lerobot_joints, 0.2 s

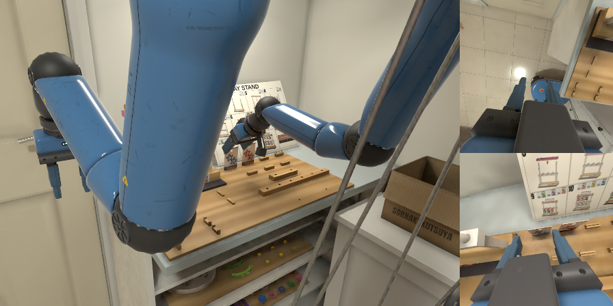R joints 2 14 82 2 -52 -3, 675 -232 107, 69 0 -72, 0 -100 0, 64. L joints 10 13 108 0 -114 -10, 507 289 179, 12 2 -99, 0 -100 -2, 42. Torso joints 802. Base. Camera -127 353 483, 76 -53 -37, -57 -82 2
{"right_j1.pos": 2.3, "right_j2.pos": 13.6, "right_j3.pos": 82.5, "right_j4.pos": 2.2, "right_j5.pos": -52.5, "right_j6.pos": -3.0, "right_grip.pos": 69, "left_j1.pos": 9.8, "left_j2.pos": 12.5, "left_j3.pos": 108.2, "left_j4.pos": 0.1, "left_j5.pos": -114.0, "left_j6.pos": -10.0, "left_grip.pos": 45, "t1.pos": 802.4, "forward.pos": 0.0, "left.pos": 0.0, "turn_left.pos": 0.0}

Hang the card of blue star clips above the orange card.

{"right_j1.pos": 3.0, "right_j2.pos": 15.1, "right_j3.pos": 79.5, "right_j4.pos": 2.8, "right_j5.pos": -51.0, "right_j6.pos": -4.1, "right_grip.pos": 69, "left_j1.pos": 9.8, "left_j2.pos": 12.5, "left_j3.pos": 108.3, "left_j4.pos": 0.1, "left_j5.pos": -114.0, "left_j6.pos": -10.1, "left_grip.pos": 45, "t1.pos": 802.4, "forward.pos": -0.1, "left.pos": -0.1, "turn_left.pos": 0.0}
